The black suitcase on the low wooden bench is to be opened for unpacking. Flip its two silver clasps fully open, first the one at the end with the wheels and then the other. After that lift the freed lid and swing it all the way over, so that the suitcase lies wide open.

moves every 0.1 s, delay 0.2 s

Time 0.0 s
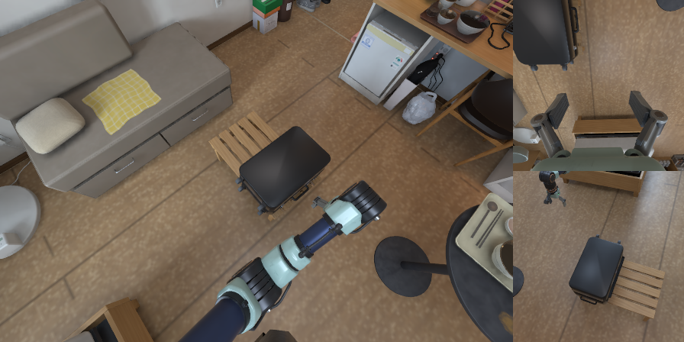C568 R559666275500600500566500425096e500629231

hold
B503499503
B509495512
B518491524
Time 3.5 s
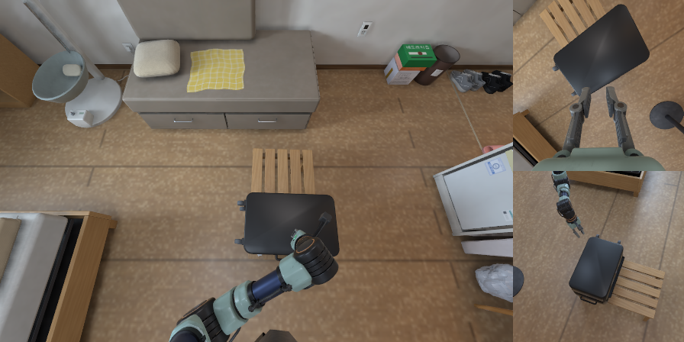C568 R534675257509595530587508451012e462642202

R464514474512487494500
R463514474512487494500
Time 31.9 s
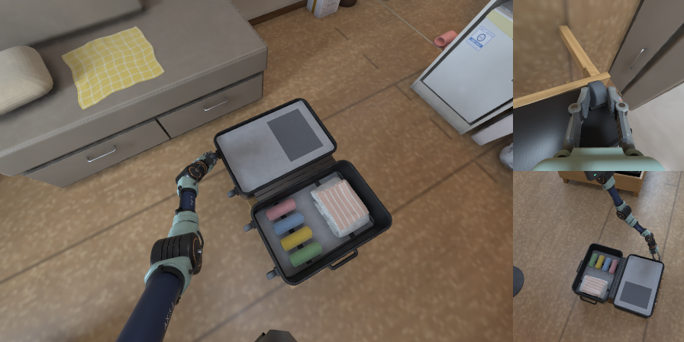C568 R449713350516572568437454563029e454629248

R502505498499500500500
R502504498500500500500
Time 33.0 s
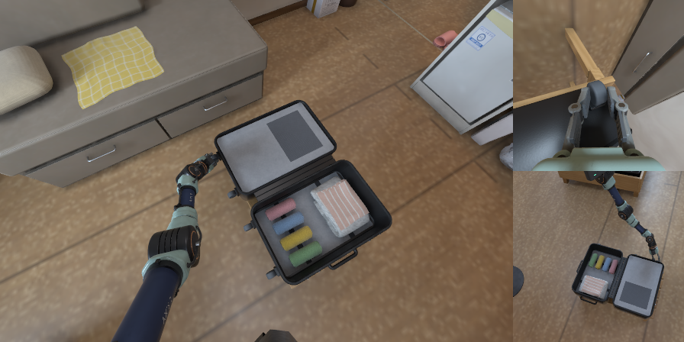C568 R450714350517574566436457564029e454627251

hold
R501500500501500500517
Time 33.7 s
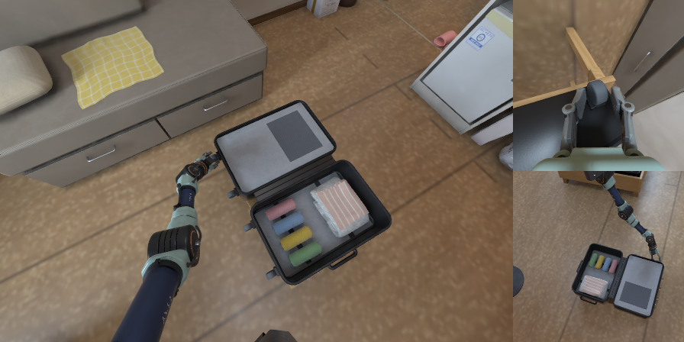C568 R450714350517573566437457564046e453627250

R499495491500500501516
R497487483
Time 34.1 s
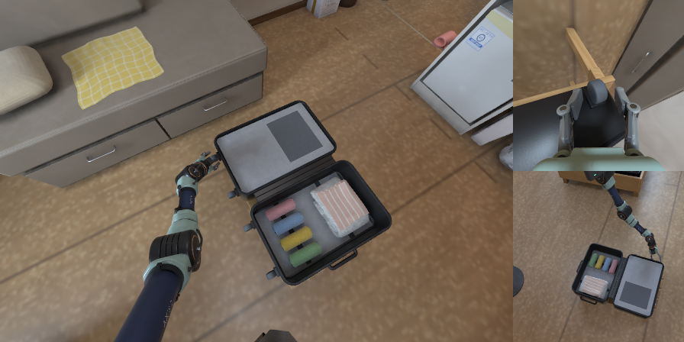C568 R449713347516574566437457564063e455632242

R493459470
R493458471
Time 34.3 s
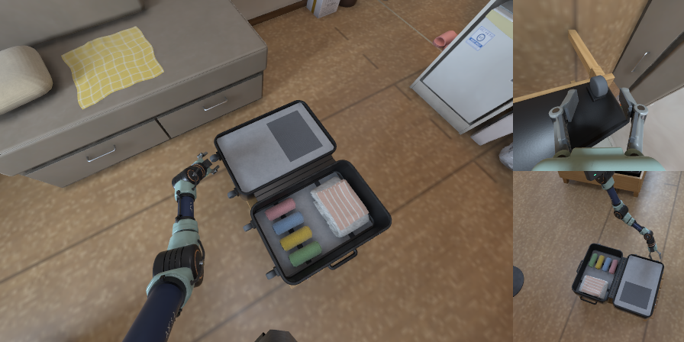C568 R448706341516574565436457564078e457637231

R494461475
R496473484
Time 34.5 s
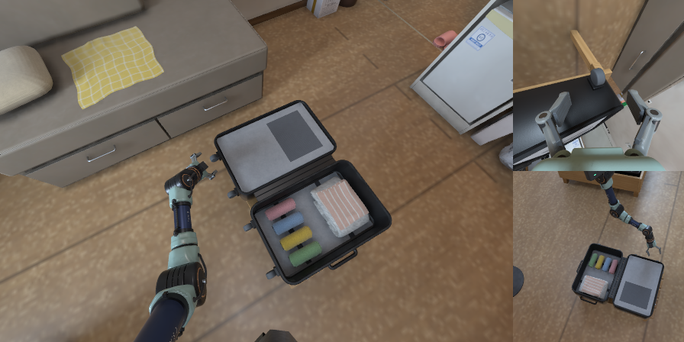C568 R446697334516574566436457564096e458639222

R498487494
hold
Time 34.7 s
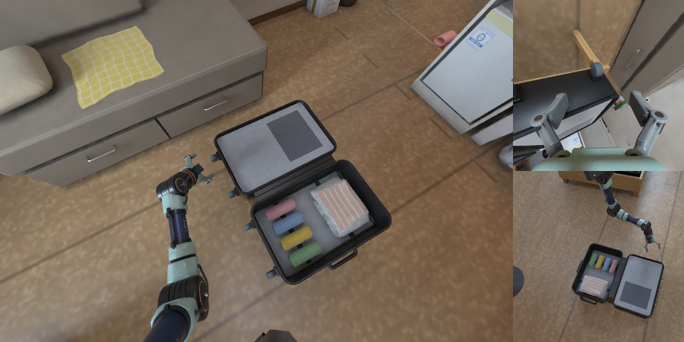C568 R445689329516574566436457564096e459640218

hold
hold
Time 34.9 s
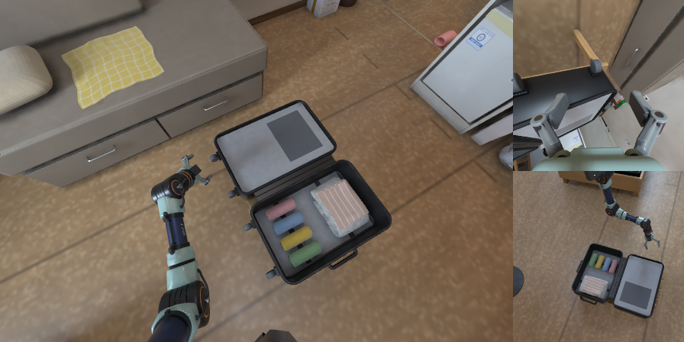C568 R445687329516574566436457564096e459640218

hold
hold
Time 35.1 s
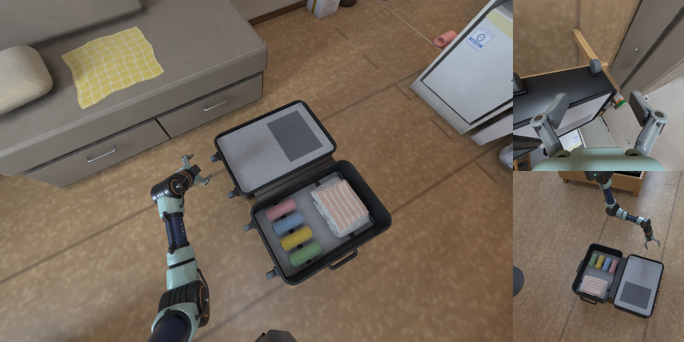C568 R445687329516574566436457564096e459640218

R500500500
hold
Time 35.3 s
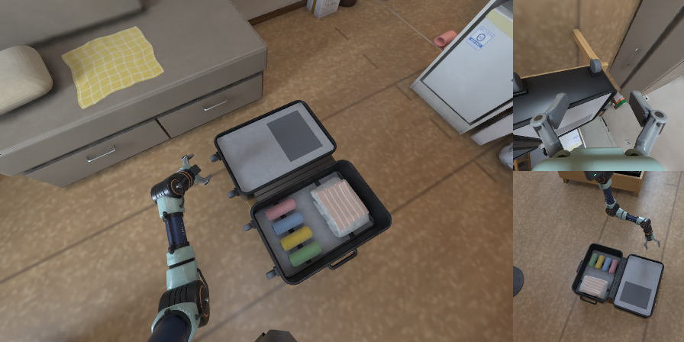C568 R445687329516574566436457564096e459640218

hold
hold
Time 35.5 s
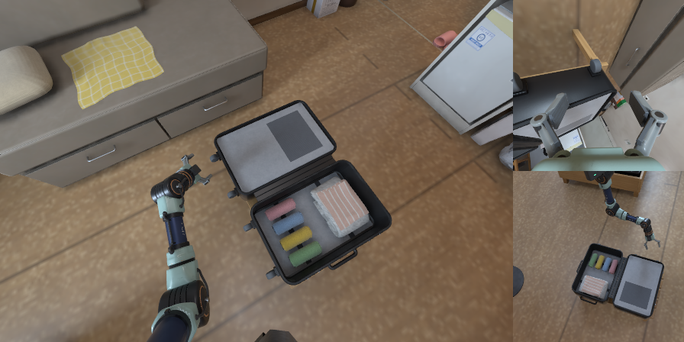C568 R445687329516574566436457564096e459640218

hold
hold
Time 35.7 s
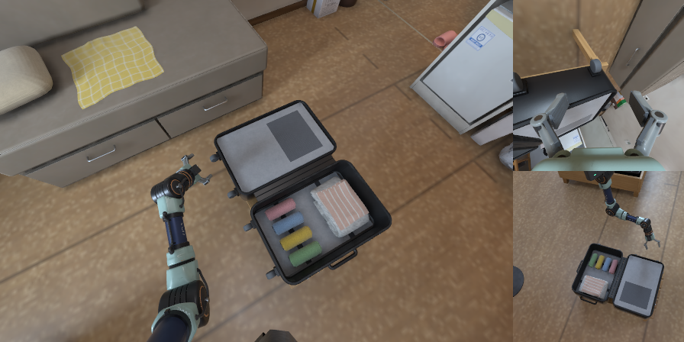C568 R445687329516574566436457564096e459640218

hold
hold
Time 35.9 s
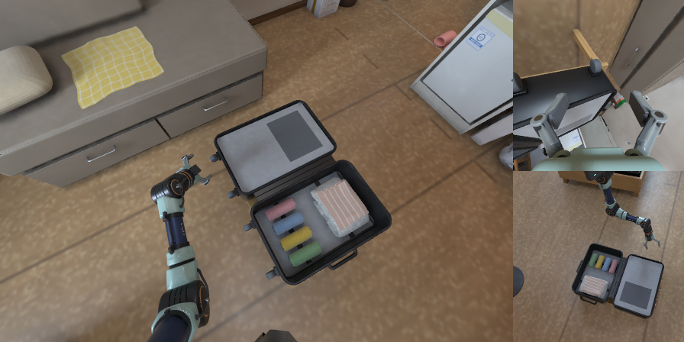C568 R445688329516574566436457564096e459640218

done
